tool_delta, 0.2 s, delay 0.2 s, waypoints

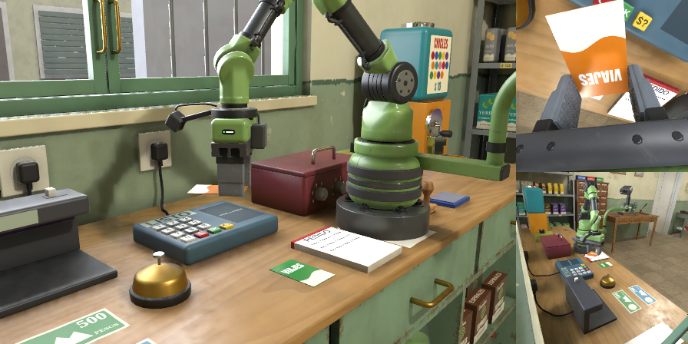R -36 177 705, 0 100 -1, 13 1 99, 53. Camera 1107, 0 22 98, 100 0 0

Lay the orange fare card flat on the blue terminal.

R509595521499500540494
